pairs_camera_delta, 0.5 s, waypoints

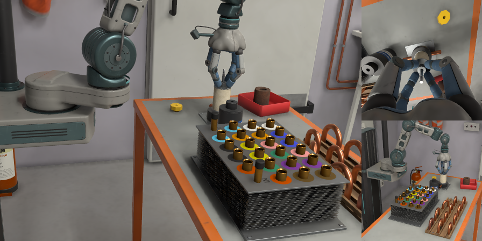R 129 -123 1374, -6 92 38, 67 -24 70, 26, tips 0 -23 158, 23 0 157, 0 21 157, -23 0 157. Base. Camera 531, 6 -92 -38

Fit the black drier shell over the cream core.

position x=+1 y=-16 z=-6 grip=+46 thumb thumb_x=+0 thumb_y=-27 thumb_z=-1 index index_x=+28 index_y=+0 index_z=+0 middle middle_x=+0 middle_y=+30 middle_z=+0 ring ring_x=-28 ring_y=+0 ring_z=+0 | base forward=+0 left=+0 turn_left=+0.0
